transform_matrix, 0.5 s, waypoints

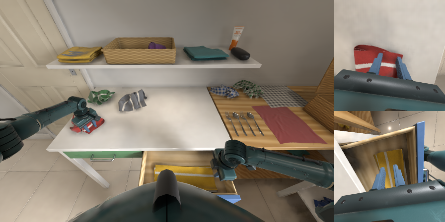R 318 -224 834, 7 -1 -100, -100 -1 -7, 22. L 570 460 839, 9 15 -98, -88 48 -1, 36. Base. Head 0 43. Camera 112 0 1403, 73 0 -68, 0 -100 0
right matrix: 0.006 -0.998 0.067 0.318 -1.000 -0.007 -0.009 -0.224 0.009 -0.067 -0.998 0.834; gripper: 0.022
left matrix: -0.473 -0.876 0.093 0.570 -0.864 0.482 0.147 0.460 -0.174 -0.011 -0.985 0.839; gripper: 0.036
base: 0.000 0.000 0.000
head: 0.000 0.750

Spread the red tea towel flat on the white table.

left matrix: -0.473 -0.876 0.093 0.571 -0.864 0.482 0.147 0.460 -0.174 -0.011 -0.985 0.833; gripper: 0.032
head: 0.002 0.748
